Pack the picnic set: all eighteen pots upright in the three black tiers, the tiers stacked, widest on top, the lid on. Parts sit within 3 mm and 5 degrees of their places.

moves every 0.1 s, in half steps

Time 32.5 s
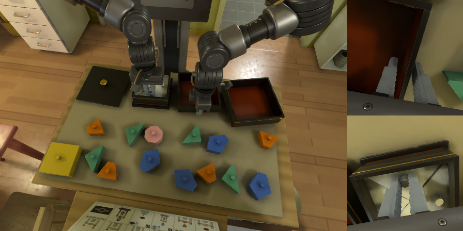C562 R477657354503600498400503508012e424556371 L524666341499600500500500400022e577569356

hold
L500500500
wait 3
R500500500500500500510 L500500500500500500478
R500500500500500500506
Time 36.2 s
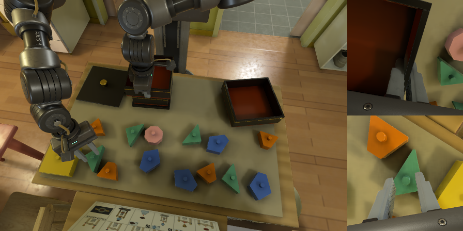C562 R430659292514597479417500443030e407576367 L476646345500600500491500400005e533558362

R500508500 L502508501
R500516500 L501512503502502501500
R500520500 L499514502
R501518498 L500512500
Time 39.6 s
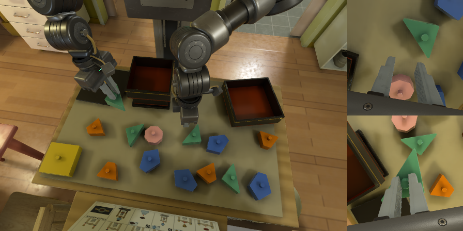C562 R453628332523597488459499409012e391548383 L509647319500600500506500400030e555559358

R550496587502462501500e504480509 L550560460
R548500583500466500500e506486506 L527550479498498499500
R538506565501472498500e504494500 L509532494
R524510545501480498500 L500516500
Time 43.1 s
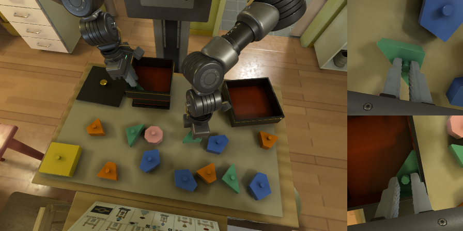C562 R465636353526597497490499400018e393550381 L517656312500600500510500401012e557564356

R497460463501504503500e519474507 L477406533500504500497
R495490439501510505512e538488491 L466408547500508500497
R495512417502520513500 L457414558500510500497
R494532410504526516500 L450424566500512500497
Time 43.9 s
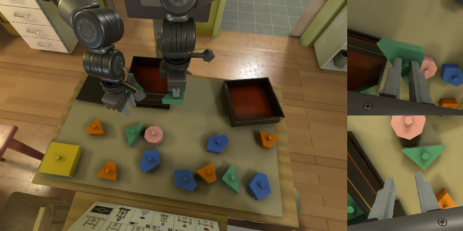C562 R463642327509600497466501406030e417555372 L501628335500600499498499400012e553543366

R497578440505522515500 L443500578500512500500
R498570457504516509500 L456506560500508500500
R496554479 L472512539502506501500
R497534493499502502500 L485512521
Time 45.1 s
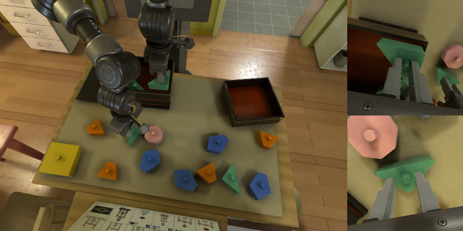C562 R462661316500600500453500412030e430569366 L489631351500600500490500400012e547544365

R500518500 L499536502
R500510500 L500534500
L500528500
L503526499e496510495
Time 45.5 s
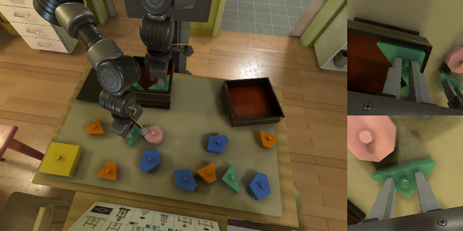C562 R462663316500600500453500412030e430571366 L489638351500600500490500400012e547549363

L503524499
L502520497
L502518497
L502516497
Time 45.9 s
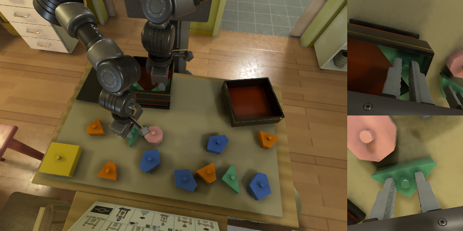C562 R462663316500600500453500412030e430571366 L489643351500600500490500400012e546551362

L501512498500498500500
L500506500
hold
hold
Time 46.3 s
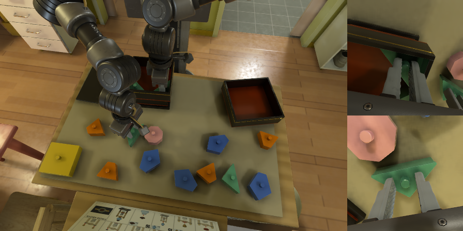C562 R462663316500600500453500412030e430571366 L489644351500600500491500400012e546552361

R500500500500502500479 L500502500500500500510
L500502500500500500506
hold
hold
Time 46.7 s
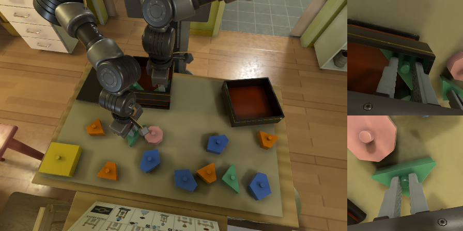C562 R462663316500600500452500412012e430571366 L489645351500600500491500400018e546552361

hold
R500500500500500500497
R500494500500500500497 L500488500
R500480500500500500497 L500470500
R501458503500500500505 L503448499
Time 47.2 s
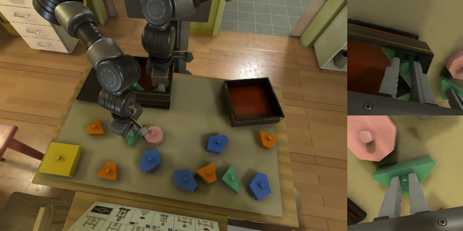C562 R462663316500600500452500412012e430570366 L489643351500600500491500400018e546551362

R501434505 L504430498
R506418513500504500500 L515434483500502500500
R511412523500512500500 L529462464499504497500
R514422527500522500500 L545492441499510495512
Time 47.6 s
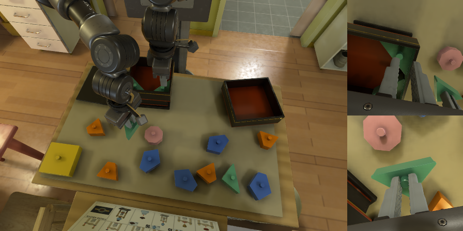C562 R463647318500600500449500414012e429560369 L492631347500600500490500401018e549544365

R516438528500532500500 L557512422498520492500e507500500
R514452527502536501500 L564522415499526490500e501504498
R514458527502538501500 L564526415497530489500
R513460529500540500500e498466515 L564528415494534487500
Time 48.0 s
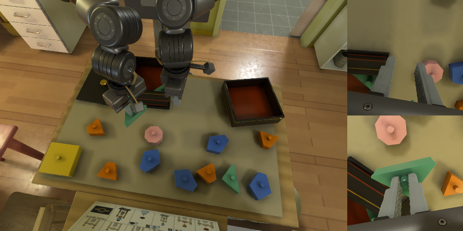C562 R466636324500600500430500429012e427553372 L505634331507600498473500404030e550545365

R514464530500538500500e494464517 L563528417494534487500
R516468535500538500500e495470516 L564528415492534486500e492528486
R519474538501538498500e495474516 L564528415492534486500e498538480
R520480540501538498500e494478513 L564530415491534488500e506546475
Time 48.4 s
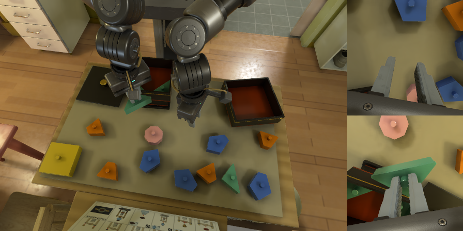C562 R469629331500600500413500451012e426547375 L518640313515599492451500413030e549550362

R522486541500538500500e494482510 L564530415491534488500e508544479
R522492544500538500500e496484510 L567532414490534489500e514550478
R522496544500540500500e498486508 L564530415488534488500e518554478
R521500546503540499500e495494504 L566530416488534488500e522556479
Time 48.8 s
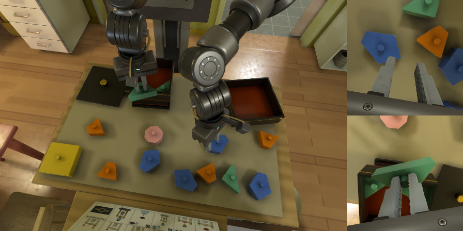C562 R473627339500600499403500476012e425543377 L531646296519597482431500427030e551561357

R521500546503538499500 L564530415487534490500e524558480
R522500544500538500500 L560532417490530494500e520566479
R522500544500538500500e503488507 L557536422491522495500e506572483
R524500545500538500500e506486509 L546538439493512496500e494568487
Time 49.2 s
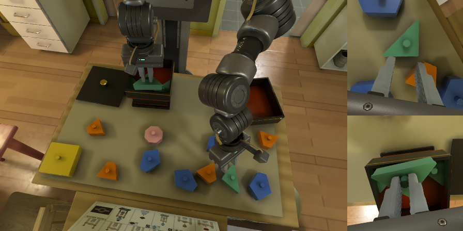C562 R478627348500600500400500504012e424542378 L544652279519594472418500443030e554573354

R521500546500538500500e506492506 L525540466497506498500e491554492
R521498546500540500500 L508532486
R521498546501540498500
R521500546501538498500
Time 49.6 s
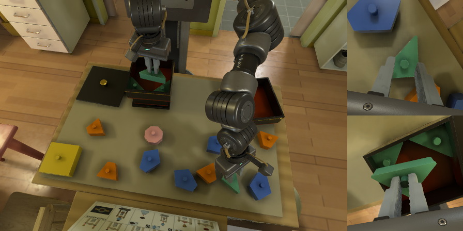C562 R482627357500600499404500528012e425541378 L547658274520594471416500445030e552581352

R521500546502538501500
R524500545502538501500
R524498545500538500500e517494503
R522500544500540500500e517482510
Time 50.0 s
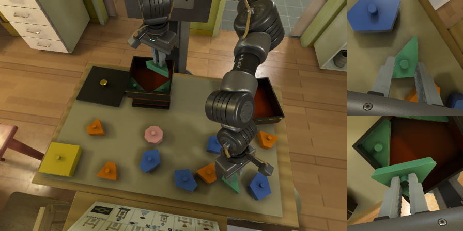C562 R487627367500600500417500555012e428542378 L547658274520593470417500445030e552581352

R521502546500540500500e519482511
R518506539500536500500e517494503
R514510530500528500500e514504497
R508510517501520498500
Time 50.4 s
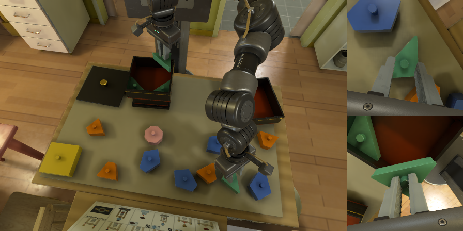C562 R491628375500600499433501574012e432540379 L547658275520593470417500445030e552581352

hold
R501500503
hold
hold
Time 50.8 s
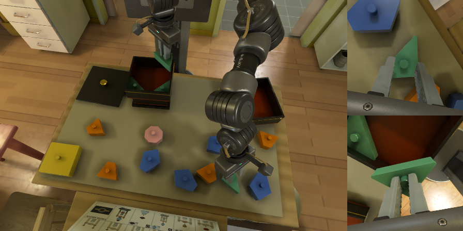C562 R491629376501600500436501577012e432541378 L547658274520593470417500445030e552581352

R497510498 L500508500
R495522497501502503500 L500518500
R495532497 L500522500
R499536497 L500518500500498500500
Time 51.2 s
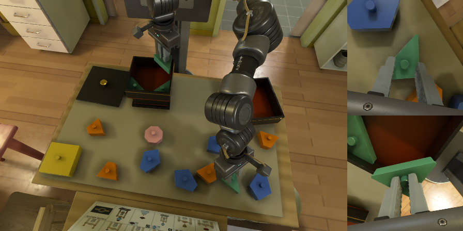C562 R491633375499600500437500578012e432543377 L547661275520594470416500445030e552583352

R500534500
R502528501 L500502500
R501526503
R502524504
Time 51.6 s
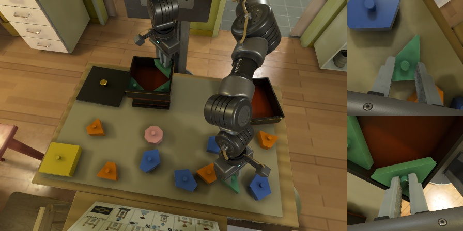C562 R491639375499600500437500578012e434547374 L547662274520593471417500444030e552584352

R504522505
R505520503
R503516502
R501512503
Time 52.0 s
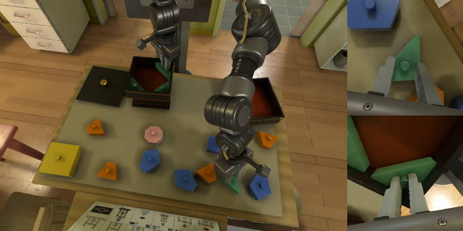C562 R492644376499600500437500578012e435551373 L547663274520593471417500444030e552584352

hold
R500502500
hold
hold
R500500500
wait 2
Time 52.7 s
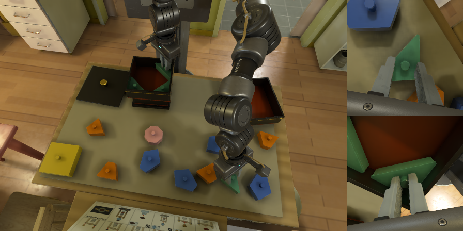C562 R492644376499600500437500578012e435551373 L547663274520593471417500444030e552584352

hold
R500500500500500500510 L500500500500500500479
R500500500500500500506
hold
hold
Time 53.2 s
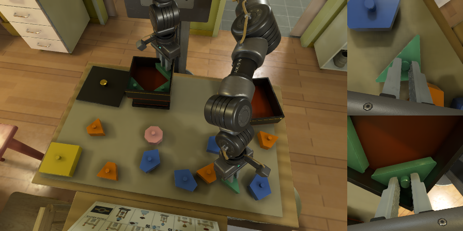C562 R492644376500600500437500578018e435551373 L547663274520593471417500444012e552584352

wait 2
R500492500 L499494502
R500476500 L499482502
R498454499 L499464502
R494434499 L497440505
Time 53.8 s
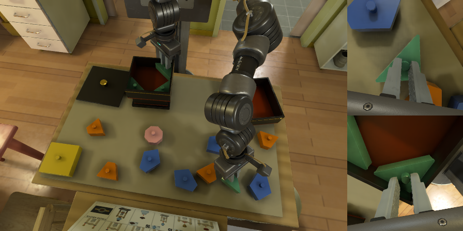C562 R492640376499600500437500578018e434548374 L547659274520594471417500444012e552582352

R484430488 L489428514
R462452467 L475428534500502500500
R442480448499498502512 L460442553500506500500
R425500431498496503500 L446454570500510500500
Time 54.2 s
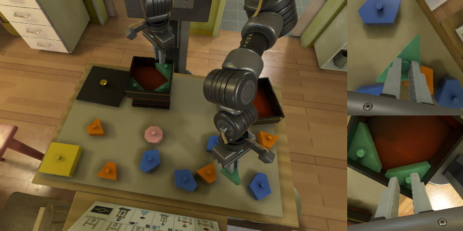C562 R485630370499600500437500577018e426542377 L542646281519593470416500446012e557570354

R418506424495496504500e444500503 L437464581500516500500e533438518
R414508422495494504500e447500505 L432466588500520500500e521434522
R415506424494494506500 L434468589502522501500e513442522
R416508423494492506500 L435468587502524501500e502442524
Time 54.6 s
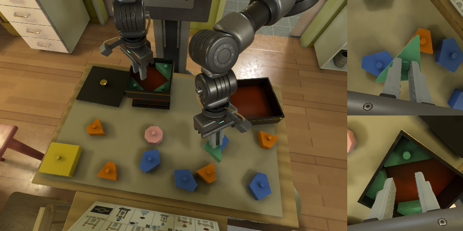C562 R468631354496600497434500575030e415543378 L529638297515593467410499457012e563557358

R415508420493492507500 L433470586503526499500e494444525
R415510420493494507500 L433470586503526499500e488450523
R415514424493494507500 L432470588502524501500e487458520
R417522426494494506500 L432468588502524501500e480456525
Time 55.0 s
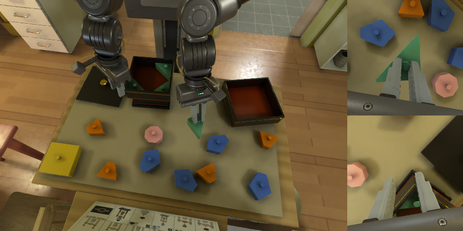C562 R450633338492599493430500571030e409545378 L516632315509593465404500473012e561547363

R418528424492494505500 L432470588502524501500e470448531
R419534425492492505500 L432478588503524499500e463454529
R419534425491492506500 L432484588503524499500e462466524
R419534425493494507500 L430492588502526501500
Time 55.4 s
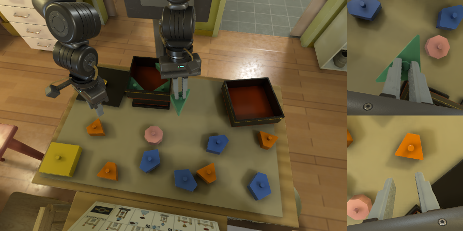C562 R434640323489599488426500568030e405551376 L502627332504593464400500490012e555538369

R420534423493494507500 L431498589500526500500
R422534424492492505500e488552481 L431500589500524500500
R420534423492492505500e489560479 L431500589503524499500
R419534425492494505500e495564478 L431500589503524499500
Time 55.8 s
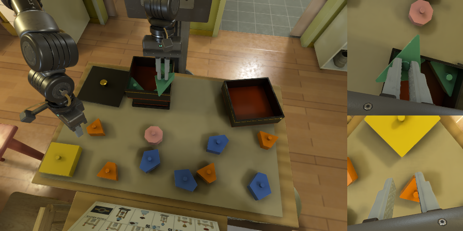C562 R419646309487598484423500564030e403560373 L490627348498593464400500506012e545535372

R421534426492494505500e506568475 L431500589500524500500
R428538430e521576473 L432500588500524500500
R439540442496498502500e532576475 L434500584502524501500
R466542463e525560482 L440502578502522501500
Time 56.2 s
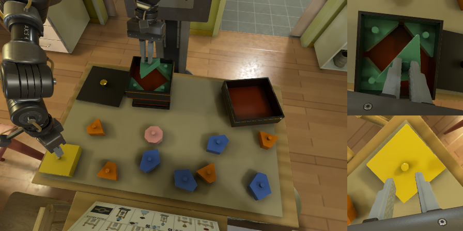C562 R403653295485597481421500562030e407575368 L476626366492593465403500523012e532532378

R487536483 L451506564500518500500
L467508546500514500500
L482510526
R503500499 L494506510502504501500
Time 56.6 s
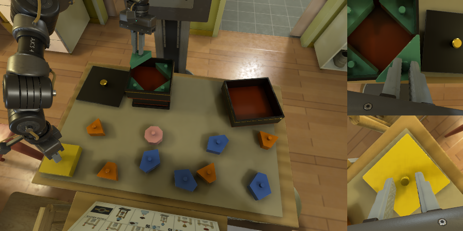C562 R400659291485597480421500561030e409580366 L467628378488593466406500534012e524532381

hold
L501500498
hold
hold
